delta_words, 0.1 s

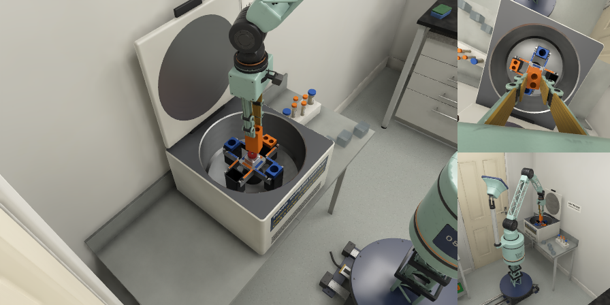R 26 805 780, 1 100 2, -46 2 -89, 36. Base. Camera 1167, -5 77 64, 100 6 0

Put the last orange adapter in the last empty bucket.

R left 39 down 16 near 38 tipnear 1 cw 8 tipleft 1 close 10
